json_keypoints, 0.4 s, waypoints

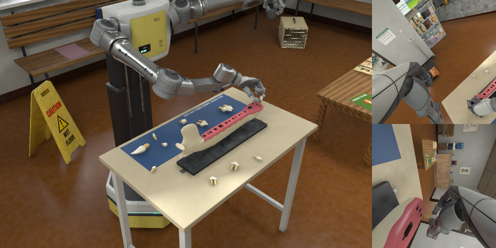R 630 269 158, 81 0 -58, 1 100 1, 2, tips 17 37 122, 19 63 124, 7 47 71, -11 45 64. L 584 345 558, 0 0 -100, -98 17 0, 28, tips 15 -20 122, 17 -81 123, 6 -47 81, -11 -44 72. Base. Camera 1480 -1031 1064, -60 56 -57, 69 72 -1
{"right": {"points": [532.8, 269.1, 228.1, 630.0, 257.9, 157.8, 630.3, 279.8, 158.0], "thumb": [17.4, 36.8, 122.0], "index": [18.7, 62.7, 123.8], "middle": [7.0, 47.3, 71.0], "ring": [-11.0, 44.9, 63.8]}, "left": {"points": [584.0, 344.6, 678.2, 560.3, 348.7, 558.2, 607.3, 340.4, 558.1], "thumb": [14.7, -20.2, 122.0], "index": [16.7, -81.3, 123.2], "middle": [6.4, -47.1, 80.6], "ring": [-10.6, -43.6, 71.7]}, "base": [0.0, 0.0, 0.000]}

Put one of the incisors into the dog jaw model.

{"right": {"points": [532.8, 269.1, 216.1, 630.0, 258.5, 145.8, 630.3, 279.2, 146.0], "thumb": [17.6, 40.0, 121.2], "index": [19.8, 58.8, 121.9], "middle": [7.0, 47.3, 71.1], "ring": [-11.0, 45.1, 63.5]}, "left": {"points": [584.1, 344.8, 678.0, 560.5, 348.8, 558.0, 607.3, 340.7, 558.0], "thumb": [14.5, -20.1, 122.0], "index": [16.4, -81.2, 123.4], "middle": [6.4, -47.1, 79.9], "ring": [-10.6, -43.6, 71.8]}, "base": [-0.3, 0.6, 0.000]}
